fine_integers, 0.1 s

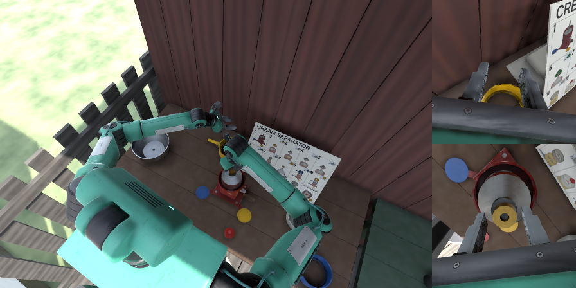R 503 5 255, 4 5 -100, 87 -50 1, 48. L 737 134 230, 62 -54 -57, -66 -75 0, 43. Base. Camera 66 -189 1227, 45 28 -85, 51 -86 -2
50295,464,25529,-26925,-15629,-927,4840,73704,13435,22988,23717,-8885,12347,4295,0,0,0

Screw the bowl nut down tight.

50266,479,25569,-27244,-15838,-64,4840,73704,13403,23023,23725,-8899,12346,4296,0,-19,-1
